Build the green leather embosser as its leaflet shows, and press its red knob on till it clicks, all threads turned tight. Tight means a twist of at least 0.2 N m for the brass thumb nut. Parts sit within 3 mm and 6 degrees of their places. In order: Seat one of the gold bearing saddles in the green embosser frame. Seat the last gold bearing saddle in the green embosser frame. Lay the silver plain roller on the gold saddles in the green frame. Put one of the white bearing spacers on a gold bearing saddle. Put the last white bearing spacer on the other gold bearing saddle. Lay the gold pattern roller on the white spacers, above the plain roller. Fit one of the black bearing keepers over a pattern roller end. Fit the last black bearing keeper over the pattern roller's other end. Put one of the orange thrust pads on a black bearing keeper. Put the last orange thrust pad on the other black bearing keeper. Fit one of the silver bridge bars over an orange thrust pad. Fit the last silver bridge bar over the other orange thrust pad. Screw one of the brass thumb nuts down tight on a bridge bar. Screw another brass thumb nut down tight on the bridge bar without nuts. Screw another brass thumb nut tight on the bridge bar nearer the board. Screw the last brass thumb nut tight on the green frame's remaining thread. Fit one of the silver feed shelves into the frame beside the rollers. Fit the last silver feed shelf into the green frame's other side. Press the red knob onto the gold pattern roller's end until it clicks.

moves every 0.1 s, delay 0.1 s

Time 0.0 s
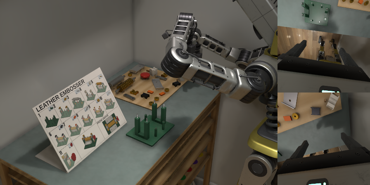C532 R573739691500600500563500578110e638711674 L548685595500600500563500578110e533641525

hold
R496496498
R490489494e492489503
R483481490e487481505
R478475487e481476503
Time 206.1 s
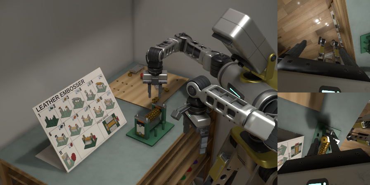C532 R520731619500600500600500510035e558689679 L548703496500600500468500595110e599659446

R504504527500453500500
R503505525500451500500
R502506524500450500500
R502506523501450500500
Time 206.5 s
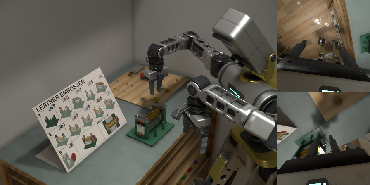C532 R521733630500600500568500574035e569688684 L548703496500600500468500595110e599659446

R502505521501450500500
R503505520500450500500e518501506
R503505521500450500500e518502505
R502505521500450500500e516501503
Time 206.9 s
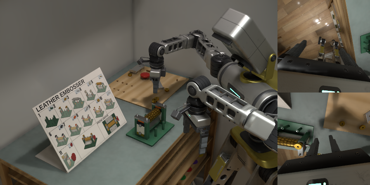C532 R522735640500600500499500600035e577688686 L548703496500600500468500595110e599659446

R502506521500450500500e516500503
R503507521501450500500
R503507522501450500500
R503509523500451500500
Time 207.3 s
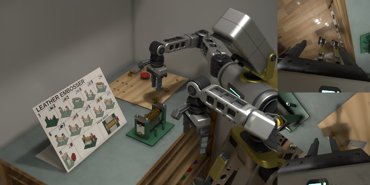C532 R523738649500600500431500572035e584688687 L548703496500600500468500595110e599659446

R503511524500451500500
R502515524500453500500e513501501
R502518522500459500500e512504501
R502519515500474500500e507501500
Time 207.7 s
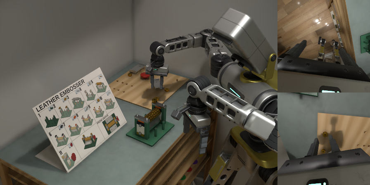C532 R524745659500600499401500512035e590688688 L548703496500600500468500595110e599659446

R501518508501489500500
R500513502
R500508500500499501500
R500504500
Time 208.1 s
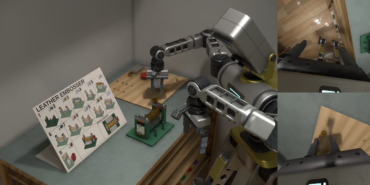C532 R524751661500600500400500501035e591687688 L548703496500600500468500595110e599659446

hold
R500500500
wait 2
R500512499500500499500
R500523499
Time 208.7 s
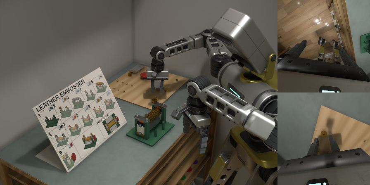C532 R524753661500600500400500501035e590687688 L548703496500600500468500595110e599659446

R499524500
R500518500
R500512500
R500507500
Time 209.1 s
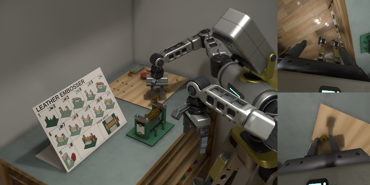C532 R524761661500600500400500501035e588687687 L548703496500600500468500595110e599659446

R500504500
R500501500500500500465
hold
hold
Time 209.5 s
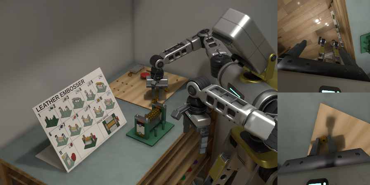C532 R524762661501600500400501501024e588687687 L548703496500600500468500595110e599659446

hold
R500498500
R500490500
R499480498500498500500
R497470489500490500500
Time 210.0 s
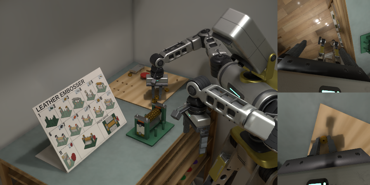C532 R524758661500600500400500500024e589687687 L548703496500600500468500595110e599659446

R493463478500480500500e491505500
R488465466500468500500
R485473457500460500500
R484480455500456499500
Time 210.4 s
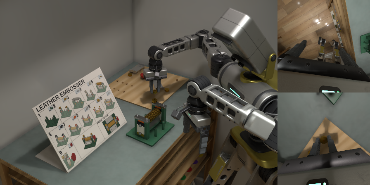C532 R519744647500600500410500457024e580688687 L548703496500600500468500595110e599659446

R485484456500456500500
R486486459500456500500
R487486460500456500500
R486486461499456500500
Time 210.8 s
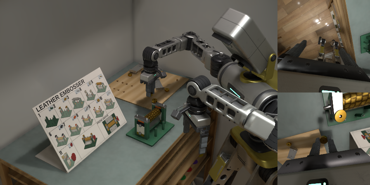C532 R513737628500600501457501410024e562689681 L548703496500600500468500595110e599659446

R486487461499456500500
R487487460500456500500e463496477 Le500500500
R486486459500456500500e463492473
R485485456500456500500
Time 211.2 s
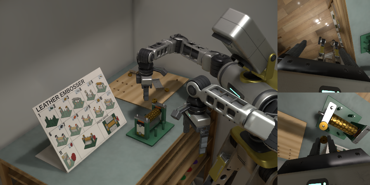C532 R507731611500600501523501403024e545687671 L548703496500600500468500595110e599659446

R485486454499457500500
R484489453499461500500
R484494455499467500500
R488503466500479501500
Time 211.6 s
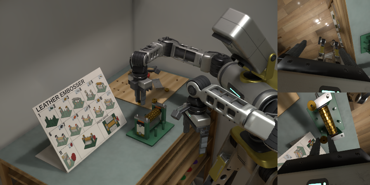C532 R501726590501600500573500432024e530686654 L548703496500600500468500595110e599659446

R494511480500490501500
R498511492499496500500
R499508499
hold
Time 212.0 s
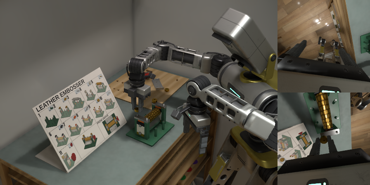C532 R499730585500600500580500440024e528688650 L548703496500600500468500595110e599659446

R500501500
hold
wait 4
R500503501500499500500
R500506502500498500500
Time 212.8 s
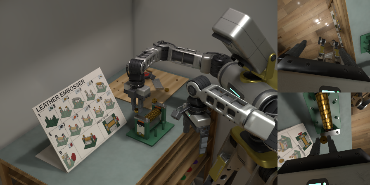C532 R499731585500600500580500440024e528688650 L548703496500600500468500595110e599659446

R500506502
R500506501
R500506500
R500505500
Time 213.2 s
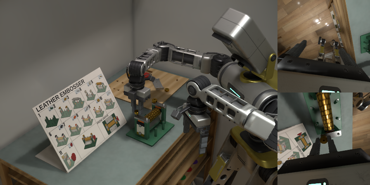C532 R499734586500600500581500441024e528689651 L548703496500600500468500595110e599659446

R500504500
R500504500
hold
hold
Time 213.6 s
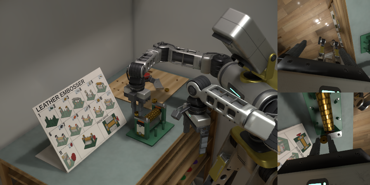C532 R499735585500600500581500441024e528689651 L548703496500600500468500595110e599659446

R500502501500524500500e499498500
R500502500500549500500
R500502500501558500500
R500502500501558500500e499499500
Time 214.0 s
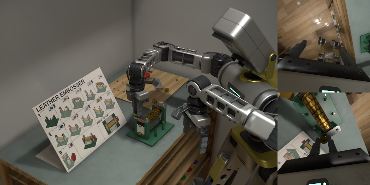C532 R499735585500600500536500407024e528689651 L548703496500600500468500595110e599659446

R500502500500559500500
R500502501500559500500
R500502501500559500500
R500502500500559500500e500498500 Le500500501
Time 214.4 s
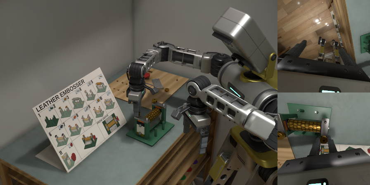C532 R499735585500600500451500413024e528689651 L548703496500600500468500595110e599659446

R500501500500559500500
R500501500500558500500
R500501501500558500500
R500501501500558500500e500498500 Le500501500
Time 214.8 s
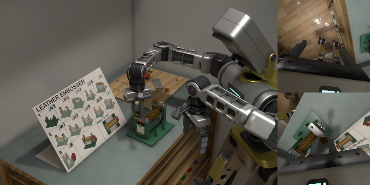C532 R499735585500600500401500483024e528689651 L548703496500600500468500595110e600659446

R500501501500558500500
R500501501500558500500
R500501501500559500500
R500501501500559500500e500497499
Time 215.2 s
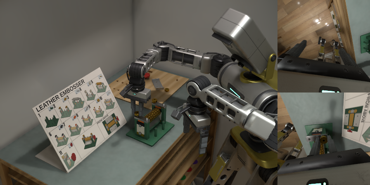C532 R499735585500600500424500565024e528689651 L548703496500600500468500595110e599659446

R500501501500558500500
R500501501500558500500
R500501501500558500500
R500501501500558500500e500497499
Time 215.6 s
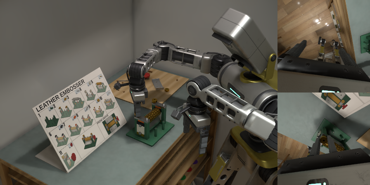C532 R499735585500600500502500600024e528688651 L548703496500600500468500595110e599659446

R500500501500558500500
R500500501500558500500
R500500501500558500500
R500500501500558500500
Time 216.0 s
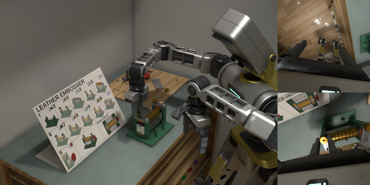C532 R499735585500600500578500562024e528688651 L548703496500600500468500595110e599659446

R500500501500558500500e500498500
R500500501500554500500
R500500501500534500500
R500500501500512500500
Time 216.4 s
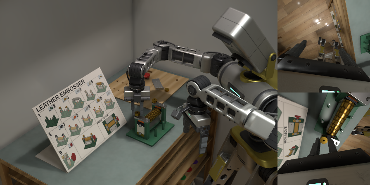C532 R499735585500600500600500495024e528687651 L548703496500600500468500595110e599659446

R500500501500502500500
hold
R500500500500500500510
hold
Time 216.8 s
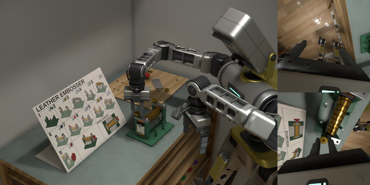C532 R499735586500600500600500492035e528688651 L548703496500600500468500595110e599659446

hold
hold
R500500500500495500500
R500500500500475500500
R500500500500454500500
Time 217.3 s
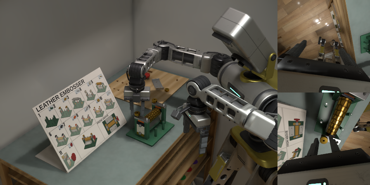C532 R499735586500600500600500500034e528688651 L548703496500600500468500595110e599659446

R500500500500444500500e500498499
R500500500500442500500
R500499500500442500500
R500500500500442500500
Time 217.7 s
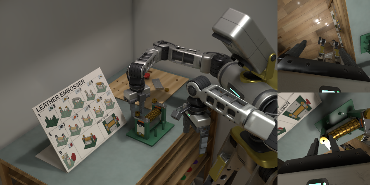C532 R499735585500600500567500574034e528688651 L548703496500600500468500595110e599659446

R500500500500442500500e500500500
R500500500500442500500
R500500500500442500500
R500501500500442500500e500500499
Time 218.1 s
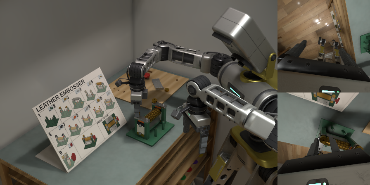C532 R499735585500600500485500599034e528688651 L548703496500600500468500595110e599659446

R500500500500442500500
R500500500500442500500
R500500500500442500500
R500500500501442500500e499498499 Le500500501
